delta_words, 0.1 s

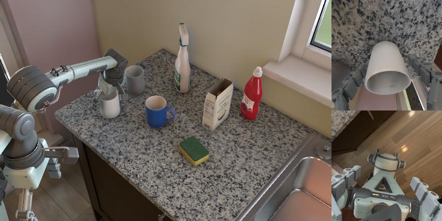R -255 638 380, 0 100 0, -7 0 -100, 116. L -215 854 920, -23 95 22, -67 0 -74, 101. Camera 1781, 0 70 72, 100 0 0

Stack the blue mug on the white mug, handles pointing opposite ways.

R right 0 L right 4 up 23 near 3 tipaway 0
